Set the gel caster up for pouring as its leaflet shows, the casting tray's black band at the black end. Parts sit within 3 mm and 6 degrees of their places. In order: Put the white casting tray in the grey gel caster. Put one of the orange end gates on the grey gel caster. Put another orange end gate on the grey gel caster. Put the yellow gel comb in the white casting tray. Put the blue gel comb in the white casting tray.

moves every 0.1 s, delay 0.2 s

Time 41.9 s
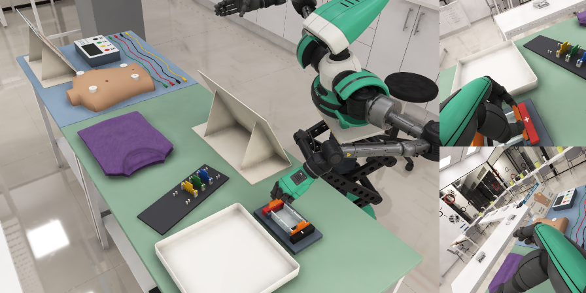C539 R509638629440524423421498561096t515488623i521606624m504606625r487607622l472604602e600659717 L545727466480594528582501557016t516476625i516436626m507455562r490457556l478458551e660682477

L499503500
L499503500
L500504499
L500504499
L500505500
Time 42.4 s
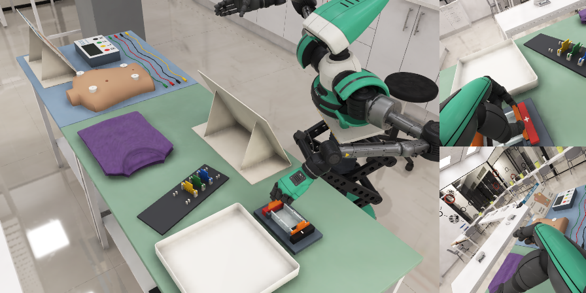C539 R509638629440524423421498561096t515488623i521606624m504606625r487607622l472604602e600659717 L545728466481595527582500557016t516476625i516436626m507455562r490457556l478458551e659682477

L500505500
L500505501
L501505500
L501505500
L500505500
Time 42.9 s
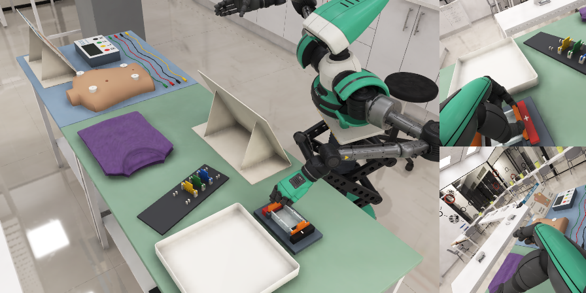C539 R509638629440524423421498561096t515488623i521606624m504606625r487607622l472604602e600659717 L545731466481595527582500557016t516476625i516436626m507455562r490457556l478458551e659682477

L500505500
L500506500
L500505500
L500505500
L501505500
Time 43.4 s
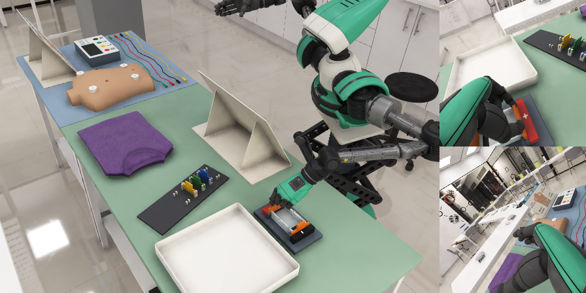C539 R509638629440524423421498561096t515488623i521606624m504606625r487607622l472604602e600659717 L545734466481595527582500557015t516475624i516436626m507455562r490457556l478458551e659682476

L500504500
L500502500
L500501500
hold
hold
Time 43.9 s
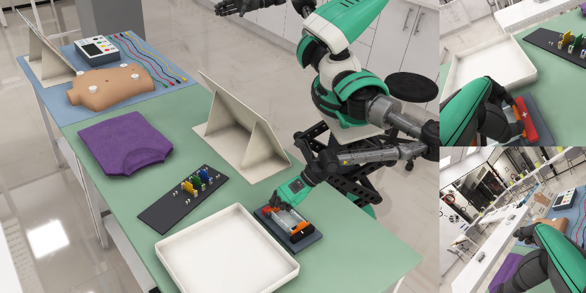C539 R509638629440524423421498561096t515488623i521606624m504606625r487607622l472604602e600659717 L545736466481595527582500557015t516475624i516436626m507455562r490457556l478458551e659682476

Lt501490498i501510498
L500499500t500497499i500503499
Lt500501500i500499500
Lt500501500i500499500
Lt500502500i500498500
Lt500502500i500498500
Lt500505500i500493500m500501502r500501501l500501501
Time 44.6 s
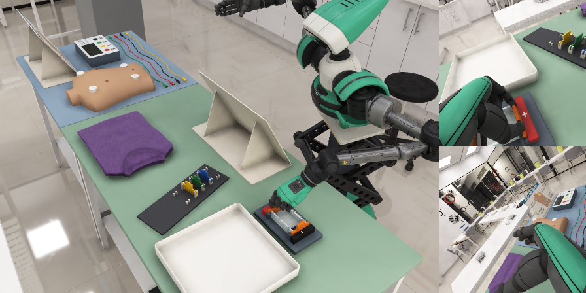C539 R509638629440524423421498561096t515488623i521606624m504606625r487607622l472604602e600659717 L545736466481595527582500557019t515478625i516434626m507455562r490457556l478458551e659682476

Lt500508500i500489500m500501505r500501502
Lt500506500m500501506r500502506l501502505
Lt500502500m500500506r500501504l501501504
Lm500500506r500501507
Lm500501505r500501505l501501503
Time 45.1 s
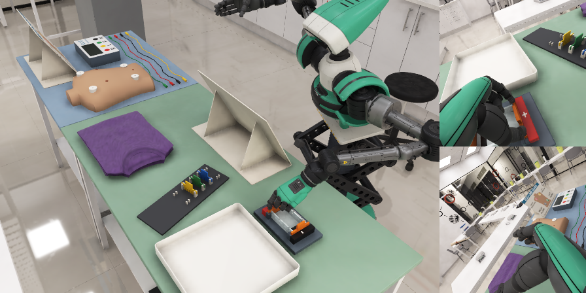C539 R509638629440524423421498561096t515488623i521606624m504606625r487607622l472604602e600659717 L545736466481595527582500557031t515485625i516422626m507456569r490459561l479460555e659682476

Lr500501503
L500499500r500500502l500501502
L500496500r500500501l500500502
L500486500
L499475501
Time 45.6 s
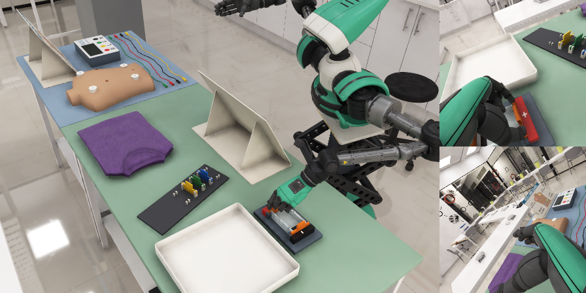C539 R509638629440524423421498561096t515488623i521606624m504606625r487607622l472604602e600659717 L545735466481595527582500557030t515484625i516422626m507457574r490460566l479461558e659682476

L493463503497505500500m499500501
L486456506493511500500e485507492
L476454510490516500500
L468455513488519500500
L461460515487521500500
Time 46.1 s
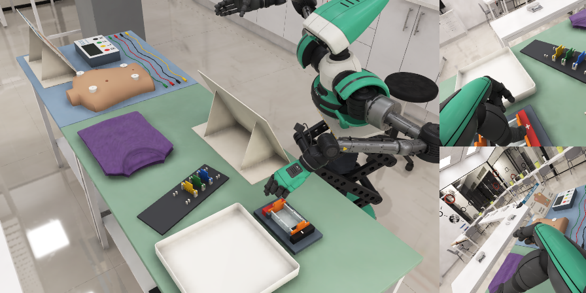C539 R509638629440524423421498561096t515488623i521606624m504606625r487607622l472604602e600659717 L540717468484596521589505546030t515484625i516422626m506457574r490460566l479461559e654683474

L457465517486521501500
L453472518486521501500
L450479519486521501500
L448488520487521501500
L447497521487521501500
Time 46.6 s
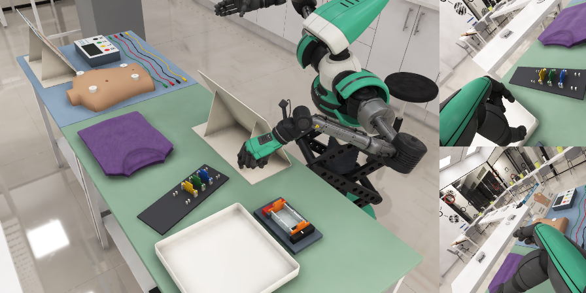C539 R509638629440524423421498561096t515488623i521606624m504606625r487607622l472604602e600659717 L518701476488599503599512508030t515484625i516422626m506457574r490460566l479461559e626686467

L448508520486521501500
L449516520486521502500
L453525518487520502500
L456532516487520502500e465507513
L461539514487519502500e470508513
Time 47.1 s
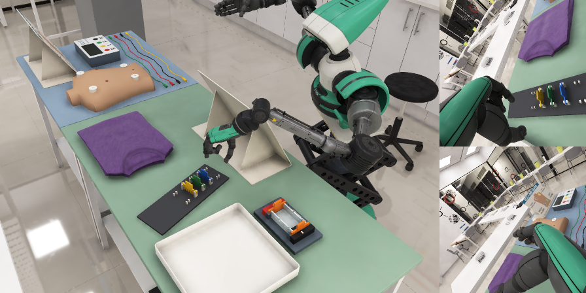C539 R509638629440524423421498561096t515488623i521606624m504606625r487607622l472604602e600659717 L491705486485598485594510469030t515484625i516422626m506457574r490460566l479461559e598690472

L465542513487519502500e474511513
L471545511488518502500e479513512
L478544508490515502500
L488536504494509502500
L496526501497504501500
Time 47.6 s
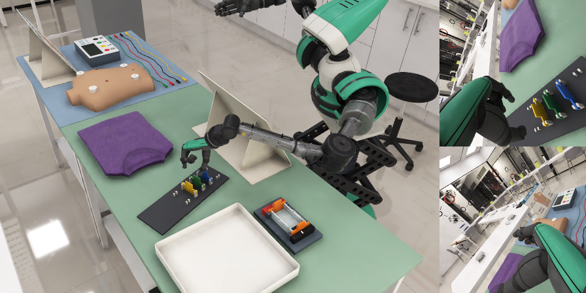C539 R509638629440524423421498561096t515488623i521606624m504606625r487607622l472604602e600659717 L474726492476593471579502439030t515484625i516422626m506457574r490460566l479461559e585695479

L500513499
hold
hold
hold
L501507500t500495500i500506500
L501514500499500500500
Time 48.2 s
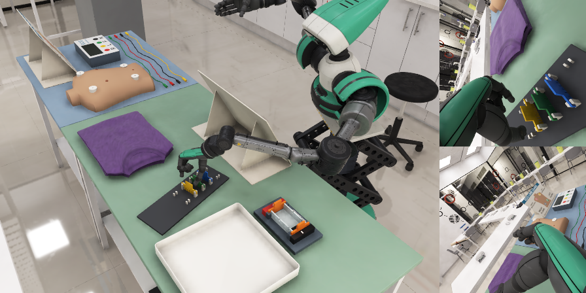C539 R509638629440524423421498561096t515488623i521606624m504606625r487607622l472604602e600659717 L473732492474592470577501436030t515484625i516422626m506457574r490460566l479461559e585698480

L501516500t499495500i499506500
L501512500t499496500i499506500
L501507500t500496500i500507500
Lt500496500i500507500
L500500500500501501500t500495500i500507500
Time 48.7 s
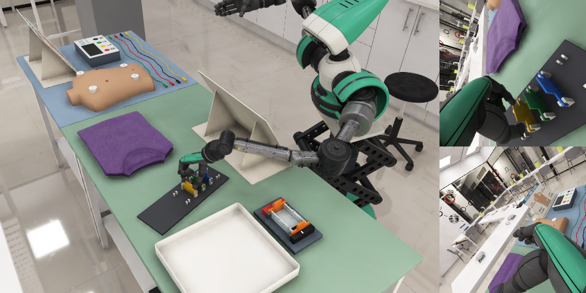C539 R509638629440524423421498561096t515488623i521606624m504606625r487607622l472604602e600659717 L473738492474591469577500436020t515478625i515430626m506457574r490460566l479461559e585700479

Lt500497499i500505498
L500500500500500500500t501492498i501509497m501500498r500500497l500499498
Lm501500497l501500497
Lt501491498m500500497r500500497l501500497
Lm500500497r500500497l501500498
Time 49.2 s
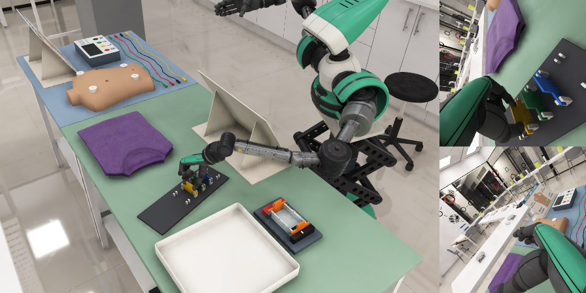C539 R509638629440524423421498561096t515488623i521606624m504606625r487607622l472604602e600659717 L473739492473591469577500436016t515477624i515434625m506457573r490460565l479461558e585700479

Lm500500497r500500497l500500498
hold
Lm500500497r500500497l500499498
hold
Lm500500497r500499498l500499498
hold
L500497500
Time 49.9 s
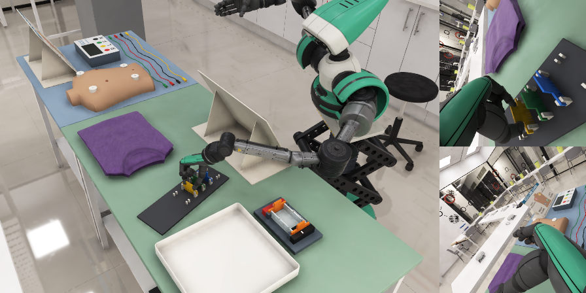C539 R509638629440524423421498561096t515488623i521606624m504606625r487607622l472604602e600659717 L473739492473591469577500436016t515476624i515434625m507457566r490459559l479460553e585700479

L500489500m500499499r499499499l500499499
L500479500
L500469500
L502464500
L513460498504497497500
L526460495508494494500e513482491
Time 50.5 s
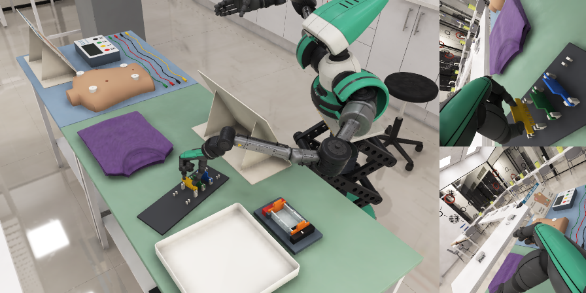C539 R509638629440524423421498561096t515488623i521606624m504606625r487607622l472604602e600659717 L473729492473591469577501436017t515476624i515434625m507456565r490458558l478459552e585697479

L537463489509490493500e521483487
L543469484509486493500
L546475479507483493500
L547480476506482493500
L548485473504481494500
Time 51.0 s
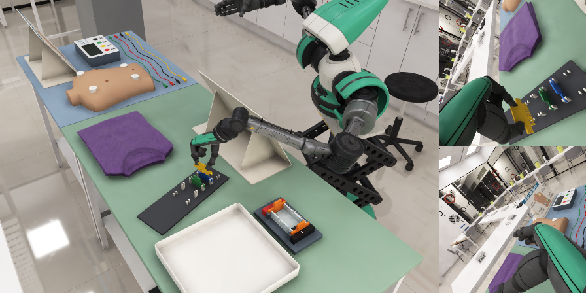C539 R509638629440524423421498561096t515488623i521606624m504606625r487607622l472604602e600659717 L489712487486596477586501449017t515476624i515434625m507456565r490458557l478459552e596690473

L548490471502480495500
L548495470500479495500
L548499470498478496500
L548504470496477496500
L549507470495476497500
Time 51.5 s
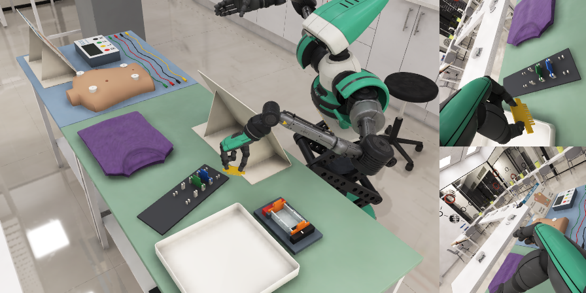C539 R509638629440524423421498561096t515488623i521606624m504606625r487607622l472604602e600659717 L514706473501598479598495481017t515476624i515434625m507456565r490458557l478459552e616688468

L548511471494476498500
L548514473493476498500
L546517475491476499500
L544518477490476500500e538497508
L540519480489478501500e533498509
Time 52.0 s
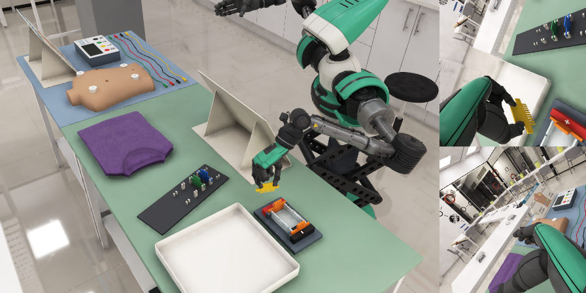C539 R509638629440524423421498561096t515488623i521606624m504606625r487607622l472604602e600659717 L539711458514595473597492524017t515476624i515434625m507456565r490458557l478459552e639685469

L535519484490481501500
L524520490492487500500
L513519495496493500500
L504512498498497500500
hold
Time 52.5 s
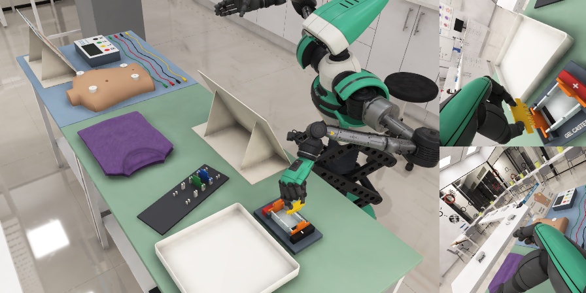C539 R509638629440524423421498561096t515488623i521606624m504606625r487607622l472604602e600659717 L556721450523590463584501554017t515476624i515434625m507456565r490458557l478459552e651683473

hold
L500499501
hold
hold
L500506499502500500500
L501513498503499500500
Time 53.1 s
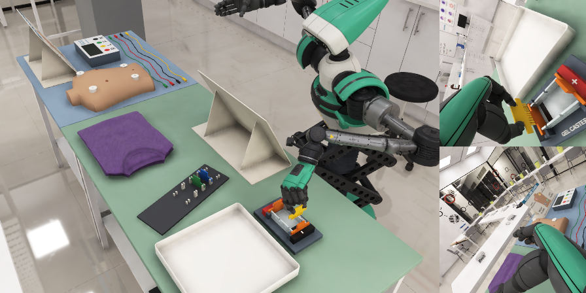C539 R509638629440524423421498561096t515488623i521606624m504606625r487607622l472604602e600659717 L557723449523590463583501555017t515476624i515434625m507456565r490458557l478459552e651683473

L501518498
L500519499
L500515500
L500512500
L501509500t499492498r500499500
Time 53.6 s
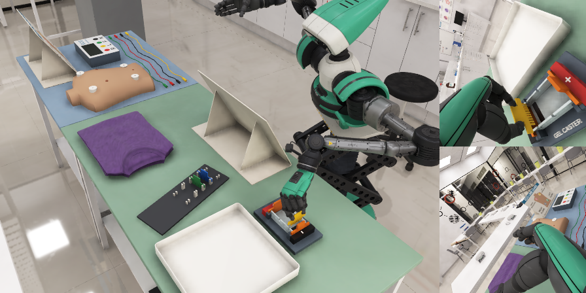C539 R509638629440524423421498561096t515488623i521606624m504606625r487607622l472604602e600659717 L557731449524591465583500556017t515476624i515434625m507456565r490458557l478459552e651683473

L501509500
L500508500
L500507500
L500504500
L500502500
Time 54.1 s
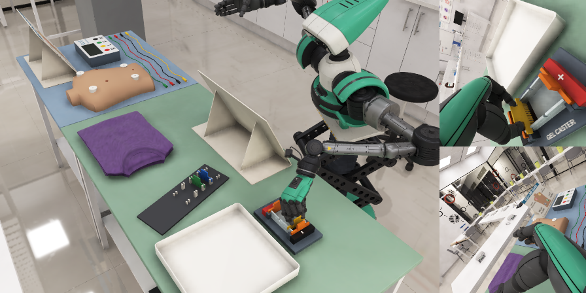C539 R509638629440524423421498561096t515488623i521606624m504606625r487607622l472604602e600659717 L557735449524591465583500556017t514476624i515434625m507456565r490458558l478459552e651683473

Lt501492499
hold
Lt501494499i501506499
L500499500t500498500i500502500
Lt499500500i500499500
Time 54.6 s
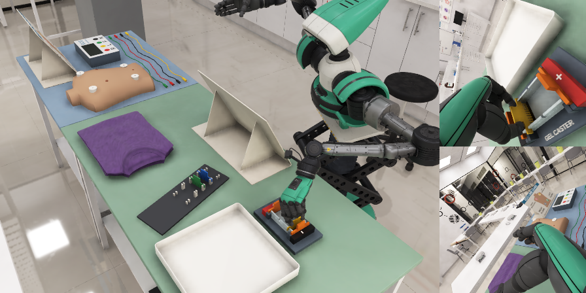C539 R509638629440524423421498561096t515488623i521606624m504606625r487607622l472604602e600659717 L557736449524591465583500556017t514477624i515434625m507456565r490458558l478459552e651683473

Lt500501500i500499500
Lt500502500i500498500
Lt500503500i500498500
Lt500506500i500493500m500500501r500501501l500501501
Lt501506500i500491500m500501505r500500503l501502503
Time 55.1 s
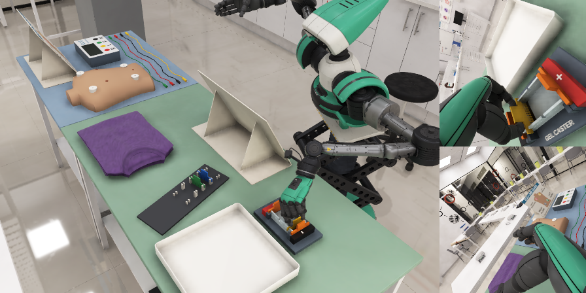C539 R509638629440524423421498561096t515488623i521606624m504606625r487607622l472604602e600659717 L557736449524591465583500556021t514479624i515431626m507456565r490458558l478459552e651683473

Lt501503500m500500506r500500504l501502503
Lt501501500m500500506r500500504l500501505
Lm499500504r500500503l500500504
Lm499500503l500500503
Lm500500502r500500502
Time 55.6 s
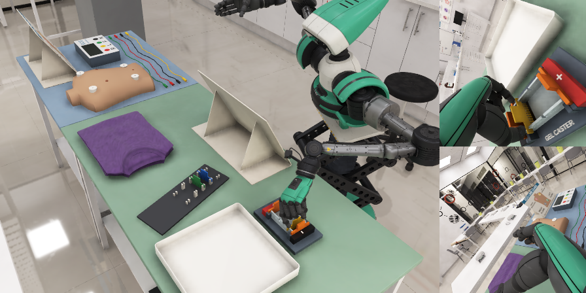C539 R509638629440524423421498561096t515488623i521606624m504606625r487607622l472604602e600659717 L557736449524591465583500556030t515484624i515422626m506456572r490458563l478461557e651683473

L500499500l501500501
L500496500
L500487500r500501501l500500501
L499475501500501500500
L494463505502505500500r500501501e499504499
L488456511504510500500r500501501e494506497
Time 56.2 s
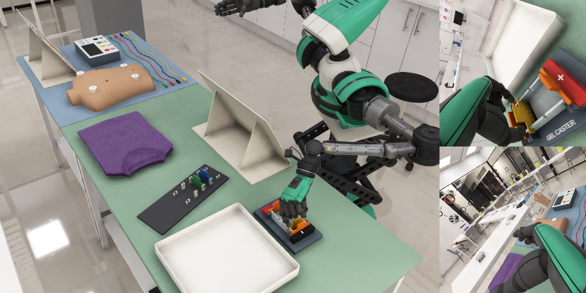C539 R509638629440524423421498561096t515488623i521606624m504606625r487607622l472604602e600659717 L557732449524591465583500556030t515484624i515422626m506456574r490459565l479461559e651683473

L479454518506515500500
L472457523507518500500
L467462527507519500500
L465467529507519500500
L462472531507519500500
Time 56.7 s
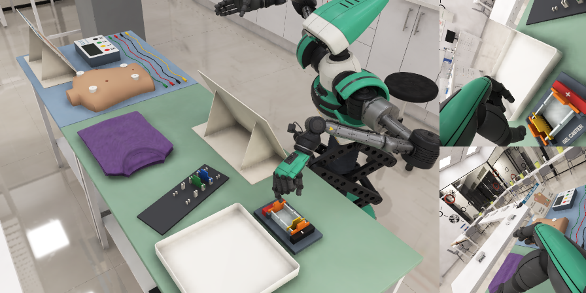C539 R509638629440524423421498561096t515488623i521606624m504606625r487607622l472604602e600659717 L547711457516594469593496535030t515484624i515422626m506456574r490460566l478461560e642685470

L460477532507519500500
L458484534506518500500
L457491535506518500500
L456498535507518500500
L456504535507518500500e458501506
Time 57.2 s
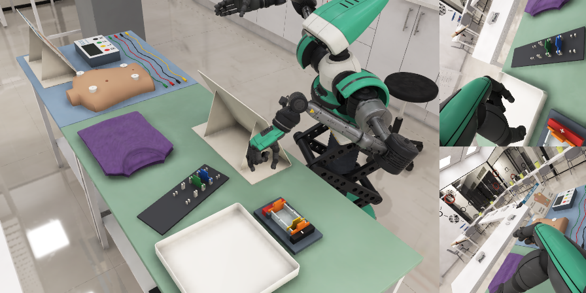C539 R509638629440524423421498561096t515488623i521606624m504606625r487607622l472604602e600659717 L527699474508597476600493502030t515484624i515422626m506456574r490460566l478461560e618687468

L457511534507518501500
L459516533506518501500
L461524531507518501500
L462530530507518501500
L465535527507518501500
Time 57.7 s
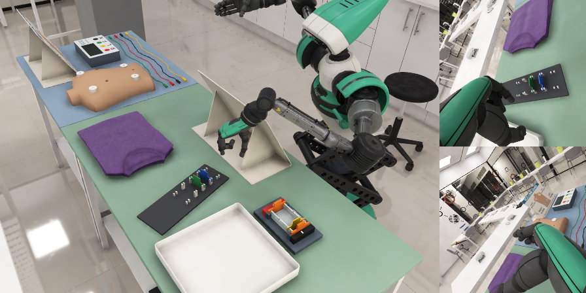C539 R509638629440524423421498561096t515488623i521606624m504606625r487607622l472604602e600659717 L504704492502599486595494469030t515484624i515422626m506456574r490460566l478461560e598689472

L468539524506518500500
L473542520506517500500
L479541516506515501500
L488534509504510501500e491511507
L495524503
